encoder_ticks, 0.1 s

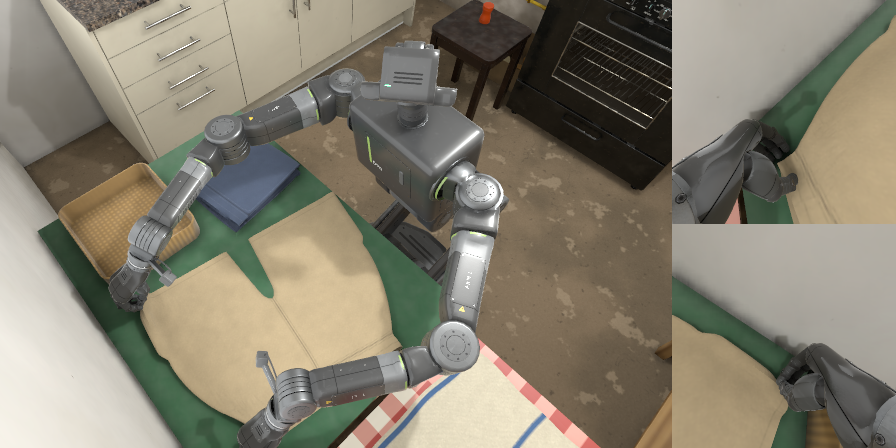R joints 96 17 -86 45 65 -57 35, 762 -163 824, 0 0 -100, 100 -2 0, 0, tips 14 52 120, 19 57 125, 3 57 125, -12 52 122, -28 54 109. L joints 89 37 -78 65 65 -60 27, 701 263 796, -6 0 -100, -100 7 6, 33, tips 15 -24 124, 21 -74 125, 4 -72 125, -13 -70 122, -28 -72 109. Torso joints 177. Base. Camera 667 475 1871, -34 -41 -85, -77 64 0
3139,2243,1067,2560,2790,1397,2447,0,14,52,120,19,57,125,3,57,125,-12,52,122,-28,54,109,3059,2469,1155,2789,2791,1366,2359,33,15,-24,124,21,-74,125,4,-72,125,-13,-70,122,-28,-72,109,177,0,0,2048

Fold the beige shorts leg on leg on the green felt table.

3140,2243,1067,2560,2790,1396,2447,0,19,72,107,20,39,117,5,47,121,-12,52,122,-27,54,109,3059,2472,1154,2795,2794,1356,2360,2,18,-49,116,21,-58,122,4,-65,123,-13,-67,122,-28,-70,109,177,0,0,2048
